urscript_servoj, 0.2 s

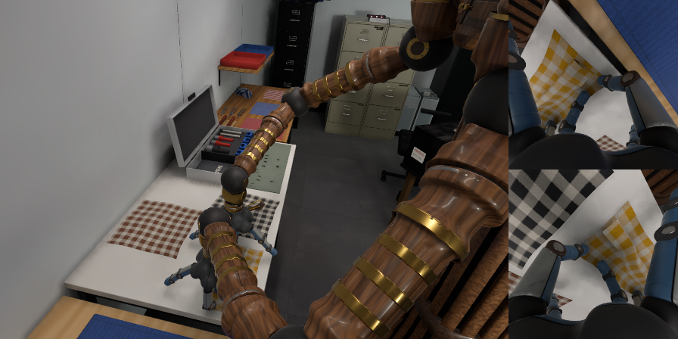R joints 33 58 -113 97 53 -75 -15, 547 -42 842, 0 0 -100, 0 100 0, 30, tips 0 -25 179, 144 0 160, 0 25 179, -145 0 159. L joints 53 52 -113 102 47 -80 -30, 545 156 843, 0 0 -100, 1 100 0, 29, tips 0 24 179, 146 0 157, 0 -25 179, -146 0 158. Torso joints 535. Base. Camera 363 699 1640, 14 -84 -53, -98 -20 6
servoj([0.5844, 1.0057, -1.9711, 1.6904, 0.9324, -1.3044, -0.2602]) # right
rq_move(215) # right
set_thumb([0.000, -0.025, 0.179]) # right
set_index([0.144, 0.000, 0.160]) # right
set_middle([0.000, 0.025, 0.179]) # right
set_ring([-0.145, 0.000, 0.159]) # right
servoj([0.9272, 0.9072, -1.9658, 1.7837, 0.8234, -1.3999, -0.5183]) # left
rq_move(217) # left
set_thumb([0.000, 0.024, 0.179]) # left
set_index([0.146, 0.000, 0.157]) # left
set_middle([0.000, -0.025, 0.179]) # left
set_ring([-0.146, 0.000, 0.158]) # left
set_torso([0.535])
set_base([0.000, 0.000, 0.0000])

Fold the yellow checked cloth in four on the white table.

servoj([0.5840, 1.0041, -1.9719, 1.6868, 0.9313, -1.3025, -0.2614]) # right
rq_move(216) # right
set_thumb([0.000, -0.025, 0.178]) # right
set_index([0.146, 0.000, 0.157]) # right
set_middle([-0.001, 0.025, 0.179]) # right
set_ring([-0.146, 0.000, 0.158]) # right
servoj([0.9254, 0.9061, -1.9654, 1.7777, 0.8231, -1.3972, -0.5208]) # left
rq_move(216) # left
set_base([0.000, 0.000, -0.0001])
